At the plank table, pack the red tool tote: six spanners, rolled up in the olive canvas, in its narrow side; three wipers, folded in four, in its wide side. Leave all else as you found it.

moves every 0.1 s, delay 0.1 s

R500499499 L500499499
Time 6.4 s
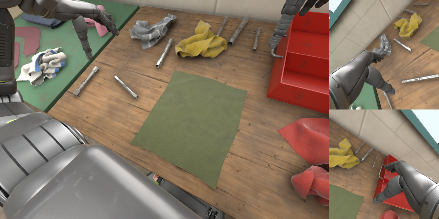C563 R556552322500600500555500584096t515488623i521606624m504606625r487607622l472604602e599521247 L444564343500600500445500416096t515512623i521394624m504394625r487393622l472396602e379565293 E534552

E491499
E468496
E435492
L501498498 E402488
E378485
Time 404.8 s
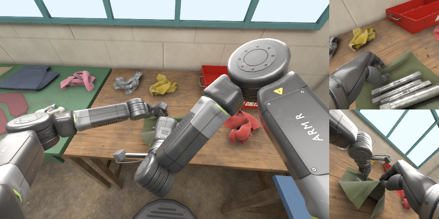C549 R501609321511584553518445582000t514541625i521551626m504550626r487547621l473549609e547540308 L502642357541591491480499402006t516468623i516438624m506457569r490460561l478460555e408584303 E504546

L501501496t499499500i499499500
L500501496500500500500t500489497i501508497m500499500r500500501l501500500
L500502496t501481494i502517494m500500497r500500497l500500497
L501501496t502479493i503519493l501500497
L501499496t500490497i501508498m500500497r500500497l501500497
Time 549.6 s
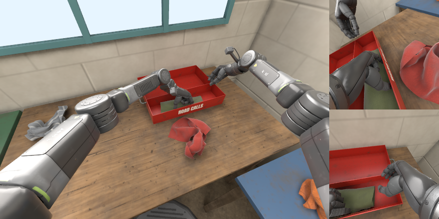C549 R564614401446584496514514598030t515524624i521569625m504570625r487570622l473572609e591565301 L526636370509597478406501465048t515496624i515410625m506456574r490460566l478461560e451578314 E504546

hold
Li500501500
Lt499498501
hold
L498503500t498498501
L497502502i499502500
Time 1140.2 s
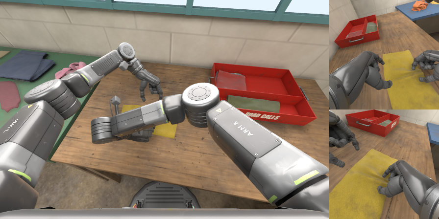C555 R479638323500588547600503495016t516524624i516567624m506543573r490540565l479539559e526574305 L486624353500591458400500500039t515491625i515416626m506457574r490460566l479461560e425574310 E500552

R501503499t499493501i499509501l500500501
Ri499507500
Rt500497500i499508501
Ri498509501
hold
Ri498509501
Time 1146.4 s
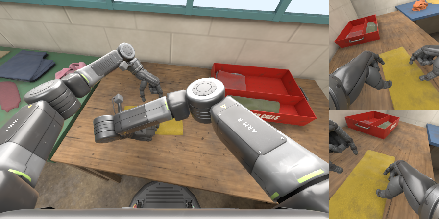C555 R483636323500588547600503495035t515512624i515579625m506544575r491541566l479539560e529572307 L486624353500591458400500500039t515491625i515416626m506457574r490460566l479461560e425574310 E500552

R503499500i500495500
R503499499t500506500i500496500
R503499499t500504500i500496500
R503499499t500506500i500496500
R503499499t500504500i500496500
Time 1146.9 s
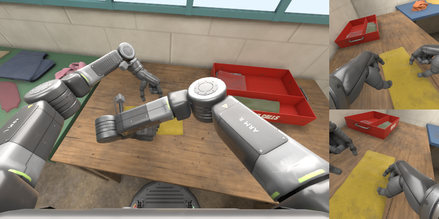C555 R484636323500588547600503495024t515519624i515573625m506543575r491541566l479539560e530572308 L486624353500591458400500500039t515491625i515416626m506457574r490460566l479461560e424574310 E500552

R503499499t500504500i500496500
R503501499t500504500i500496500
R502503499t500504500i500496500
R502505499t500504500
R501506499t500503499i500497499m500500499
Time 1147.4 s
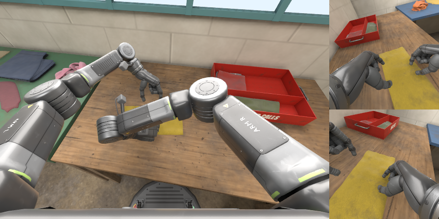C555 R485636323500588547600503495015t515525624i516567625m506543575r491541566l479539560e531572308 L486624353500591458400500500039t515491625i515416626m506457574r490460566l479461560e424574310 E500552

R501506499t499501500i499499500e501507498
R501504499t500502500i500498500e501508498
R501502499t501508498i501493498m500500498r499500498l500500498
R501502499t500503500i500498500m500500501r499500500l499500500
Rt500504499i500496499m500500501
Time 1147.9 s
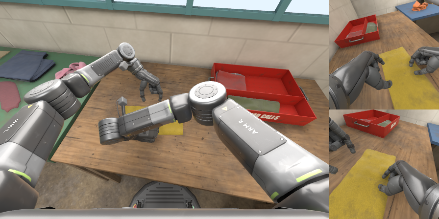C555 R485639323500588547600503495008t515530624i516563625m506543573r490541566l479539559e531575307 L486624353500591458400500500039t515491625i515416626m506457574r490460566l479461560e424574310 E500552

Rt500509497i501491497m500500498r500500498l500500498
Rt501518494i502483494
Rm500500497r500500497l501501497
Ri502489496m500500497r500500497l501501497
Rt501513496i502489496m500500497
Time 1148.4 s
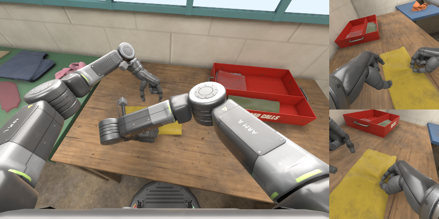C555 R485640323500588547600503495000t516538622i517554622m506543571r490540563l479539557e531575307 L486624353500591458400500500039t515491625i515416626m506457574r490460566l479461560e424574310 E500552

Ri502488495m500500497r500500497l500500498
Rt501514495i502487495m500500497r500501497l500500498
Rt501515495m500500497l500501498
Ri502486495m500500497r500501497l500501498
Rt501515494m500500497l500501498
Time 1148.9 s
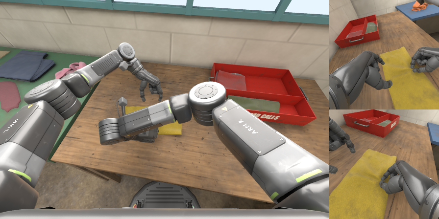C555 R485639323500588547600503495000t516539622i517554623m506544566r490541559l478541553e531575307 L486624353500591458400500500039t515491625i515416626m506457574r490460566l479461560e425574310 E500552

Rt501516494i503485494m500501498r500501498
Rm500501498
Ri503485494r500502499
Rt501517493i502484493
hold
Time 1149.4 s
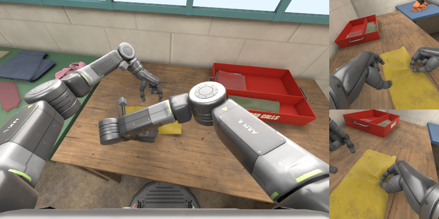C555 R485639323500588547600503495000t517539623i519554624m506545563r490542556l478542551e531575307 L486624353500591458400500500039t515491625i515416626m506457574r490460566l479461560e425574310 E500552

hold
hold
Rt501513495i497489495
hold
R501499499
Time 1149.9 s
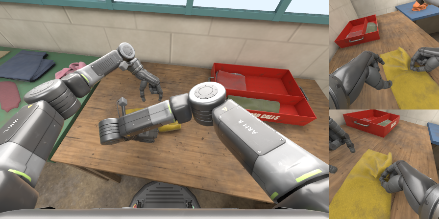C555 R485640323500588547600503495000t514544621i522550623m506545563r490543556l478542551e531575307 L486624353500591458400500500039t515491625i515416626m506457574r490460566l479461560e424574310 E500552

Rt504513495i500486493
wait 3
R501499499
R501498499
R501497499
R500495499t505508498i501492497
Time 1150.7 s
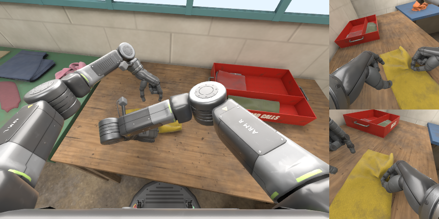C555 R485639323500588547600503495000t511544621i517550623m506545563r490543556l478542551e531575307 L486624353500591458400500500039t515491625i515416626m506457574r490460566l479461560e424574310 E500552

R500492499t505502500i500497499e498492502
R501491499t505503500e497491502
R501491500500500499500t505505499i501495498e499490502
R501492500t505508497i502492497e499492502
R501492500t504500502i500501502m500499512r500497510l501498509e499492502
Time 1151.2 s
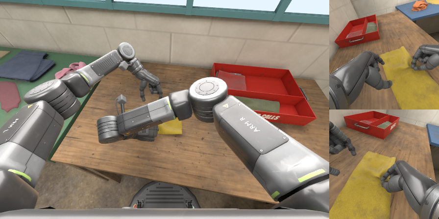C555 R485636323500588547600503495000t511542623i517551624m506545563r490543556l478542551e530571308 L486624353500591458400500500039t515491625i515416626m506457574r490460566l479461560e424574310 E500552

R501491500i499501502e499492502
R500491500t503501502i499498501e499491501
R500491499t502505500i500495498l500500502e498492501
R501492499t502506499i501494498e499493501
Rt502505498i501497499m500500499l500500499
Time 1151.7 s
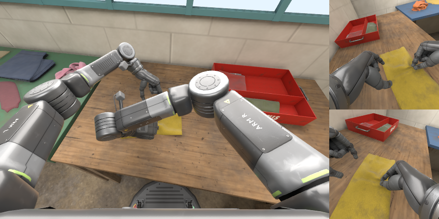C555 R485632323500588547600502495000t513540625i517551626m506544574r490540566l479539560e530567309 L486624353500591458400500500039t515491625i515416626m506457574r490460566l479461560e424574310 E500552

Rt502503499i500501500
Rm499500500
hold
Rm500500501l500500501
hold
hold
hold
hold
hold
hold
Rt501503499
hold
hold
Ri500502500
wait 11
Rt501503499
hold
hold
hold
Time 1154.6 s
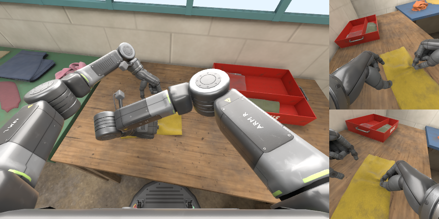C555 R485631323501588547600502495000t513539625i517550625m506544575r490540566l478539560e530566309 L486624353500591458400500500039t515491625i515416626m506457574r490460566l479461560e424574310 E500552

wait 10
Rt501502499
Ri500503500
hold
Rt501504499i500502500
Ri500501500m500500499l501500499
hold
hold
Ri500502500
hold
hold
hold
hold
hold
hold
Rt501503499
hold
hold
Rt501504499
hold
hold
hold
hold
hold
hold
hold
Rt501503499
hold
hold
Rt501504499
Rr500500499
Rm500500499
hold
hold
hold
hold
Rt501503499
hold
hold
Rt501504499i500502500
Rl500500499
hold
hold
hold
hold
Rt501503499
Rt501500499i500505501l500500501
R501500499t501499499i500507501m500500501r500500501
Rt501492500i499513501
R501501498t500498500i499507501
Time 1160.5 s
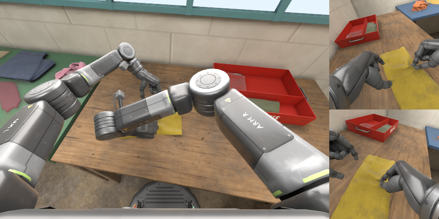C555 R485631323501588547600502495000t514538624i518551625m506544573r490540565l479539559e530566309 L486624353500591458400500500039t515491625i515416626m506457574r490460566l479461560e424574310 E500552

Rt500494500i498509499m500500501
R500500498t500498500i499504499
R500500499t501493500i499507499
R501501499t501497500i499504500
Rt501494500i499507500
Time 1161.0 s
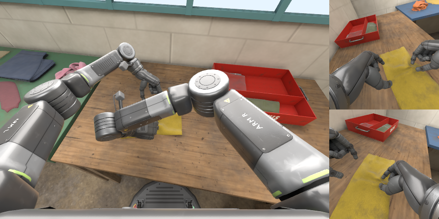C555 R485632323501588547600502495007t514531624i516563625m506544574r490540566l479539559e530567309 L486624353500591458400500500039t515491625i515416626m506457574r490460566l479461560e424574310 E500552

R501500498t500496500i499505500
R501501498t500495500i499506500
Rt500496500
R501502499i500503500e502506499
R501503499500500501500e502508499
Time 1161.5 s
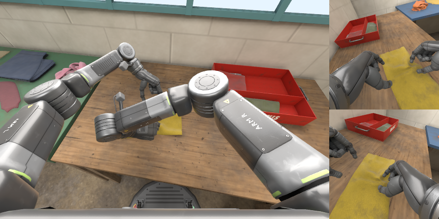C555 R485633323501588547600502495019t515524624i515571626m506544574r490540566l479539559e530567309 L486624353500591458400500500039t515491625i515416626m506457574r490460566l479461560e424574310 E500552

R501504499i500501500e502507499
R501505499e501507499
R501506499e501508498
R501507499e501508498
R501507500e501508498
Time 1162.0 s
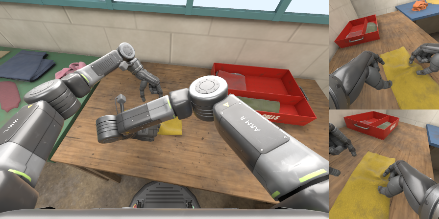C555 R485636322500588547600503495021t515522624i515573626m506544574r490540566l479539559e530571308 L486624353500591458400500500039t515491625i515416626m506457574r490460566l479461560e424574310 E500552

R501507499e501508498
R501505499t500506499i500494499m500500499
R501503499t500499500i499500500m500500499
Rt501507499i501493499m500500499r500500499l500500499
Rt500498501i500501500m500500501r500500501l500500501
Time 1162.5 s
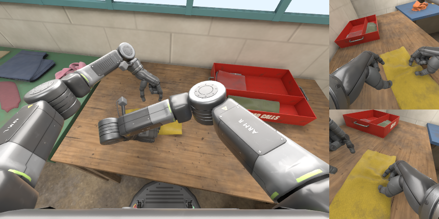C555 R485639323500588547600503495017t515525624i515570625m506544574r490540566l479539559e531574307 L486624353500591458400500500039t515491625i515416626m506457574r490460566l479461560e424574310 E500552

R500500499500500501500t500505500i500495499m500500499r500500499l501500500
R500500499t500497501i499501501m500500501r500500501l500500501
Rt500507499i500493499m500500499r500500499l500500499
Rt501514496i502485496m500500497r500500497l500500497
Rt502521494i503480494
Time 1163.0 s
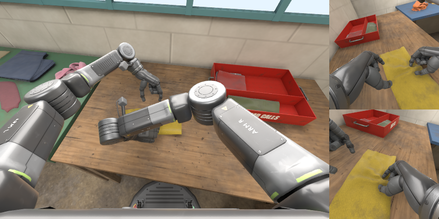C555 R485639323500588547600503495010t515529624i516565625m506543573r490540565l479539559e531574307 L486624353500591458400500500039t515491625i515416626m506457574r490460566l479461560e424574310 E500552

Rt501514496i502486496m500500497r500500497
Rt500506499i500495499m500500497r500500497l501501498
Rt500507498i500494498m500500497l501501498
Rt500506499i500495499m500500497r500500497l501501498
Rm500500497r500500497l500500498
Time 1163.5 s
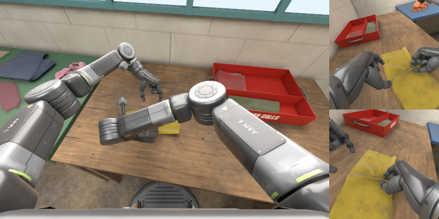C555 R485639323499588547600504495000t516539622i517555622m506544568r490540560l479540555e531574307 L486624353500591458400500500039t515491625i515416626m506457574r490460566l479461560e424574310 E500552

Rm500500497l500500498
Rt501510497i502491497m500500497r499501498l500500498
Rm500501498l500501498
Rt501515495i502487495m500501498
Rt501515494i502486494r500501499l500501499
Rt501516494i502485494
Rr500502499
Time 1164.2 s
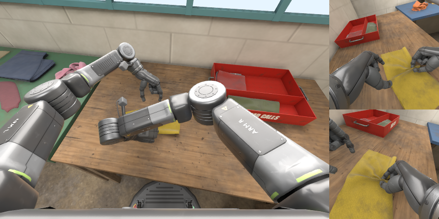C555 R485639323499588547600504495000t515539623i516555624m507545563r490542556l478542551e531574307 L486624353500591458400500500039t515491625i515416626m506457574r490460566l479461560e425574310 E500552

hold
Ri503484494
Rt502517493
Ri503484493
Rt501518493i502484493
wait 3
R501499500
R501497500
R501494500t502519493
R501492499
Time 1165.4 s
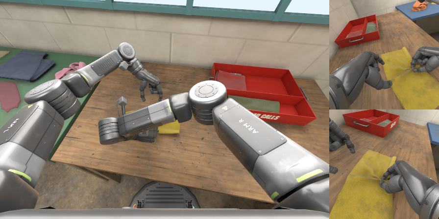C555 R485639323499588547600504495000t516538623i517554624m507545563r490543556l478542551e531574307 L486624353500591458400500500039t515491625i515416626m506457574r490460566l479461560e425574310 E500552

R501491499500500499500e498490502
R501491500i503483492e497488502
R500491500e497490502
R500491499e498491502
R501491499e497493501
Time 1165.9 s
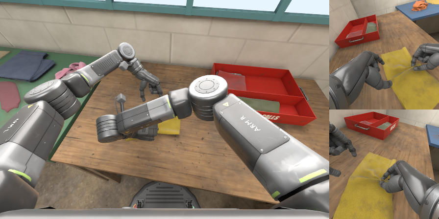C555 R485635323500588547600503495000t515539624i516554624m507545563r490543556l478542551e530570308 L486624353500591458400500500039t515491625i515416626m506457574r490460566l479461560e424574310 E500552

R501490500500500499500e499491501
R501490500e498491501
R501491500e498491501
R501491499e499492501
R501492499e498493501
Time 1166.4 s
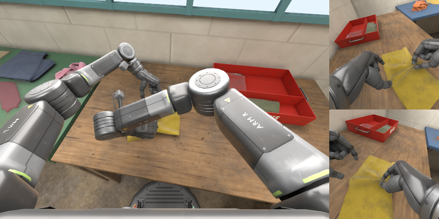C555 R485631323501588547600502495000t515539624i517554624m507545563r490543556l478542551e530565309 L486624353500591458400500500039t515491625i515416626m506457574r490460566l479461560e425574310 E500552

R500493499
R500494500500500499500
R501495500
hold
R501499499
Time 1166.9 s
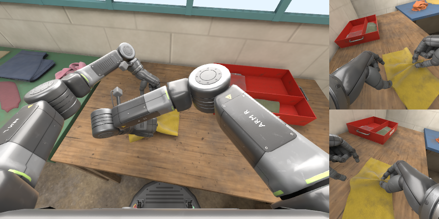C555 R485628323502588547600501495000t515539624i517554624m507545563r490543556l478542551e529563309 L486624353500591458400500500039t515491625i515416626m506457574r490460566l479461560e425574310 E500552

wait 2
L500500498t500497500i500503500
L500501497t501492500i501507500m500500498r500500498l500499498
L500502495t500499500i500501500m500499500r499500500l500499500
L499503494t500493499i500507499m500500499r500500499l500500499
L498504493t500499500i499500500m500500501r500500501l500500501
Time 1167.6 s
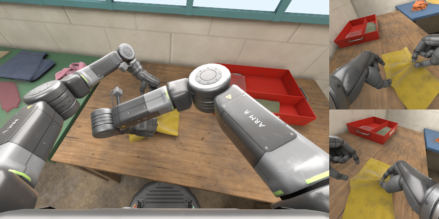C555 R485628323502588547600501495000t515539624i517554624m507545563r490543556l478542551e529563309 L486625352500591458400500500032t515486625i515421626m506457573r490460565l479461559e424575310 E500552

L498505492t500497500i500505500
L498506492t501490499i501511499m500500498r500499498l500500499
L498507492t500496500i500503500m500500501r500500501l501500500
L499507492t500495499i500505499m500500501r499500500
L499507493500499500500t499502500i499497500r500500501l500500501
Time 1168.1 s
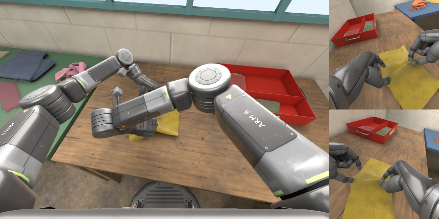C555 R485628323502588547600501495000t515539624i517554624m507545563r490543556l478542551e529563309 L484628349500591458400500500020t516478624i515430625m506457573r490460565l479461559e420577308 E500552

L500509494i500498500
L500511495
L500512497
L501511499
L501510499
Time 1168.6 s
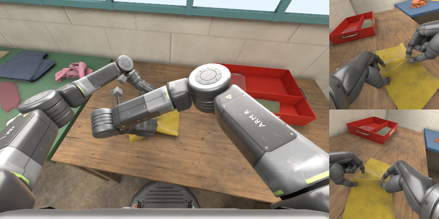C555 R485628323502588547600501495000t515539624i517554624m507545563r490543556l478542551e529563310 L484634346501590457400500499023t515480624i515427625m506457574r490460566l479461560e418581306 E500552

L501508498t500499500i500501500
L501505498t501493499i501507499m500500499l500500499
L501503499t501485497i501514497m500500497r500500497l501500497
Lt501480495i502519495
Lt501488498i501511498m500500497r500500497l501499497
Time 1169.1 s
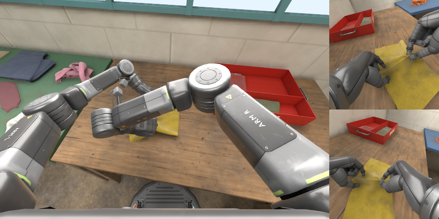C555 R485628323502588547600501495000t515539624i517554624m507545563r490543556l478542551e529563310 L484638346501591457400500499013t516473623i516434624m506457573r490460565l479461559e419583305 E500552

Lt500497500i500502500m500500497r500500497l501500498
Lt500503502i500497502m500500498r500500498l500500499
L501499499t499507502i499493502m500500501r500500501l500500501
Lt499512503i498489503m500501503r500499503l500500502
Lt499512502i498489502m500500505r500500504
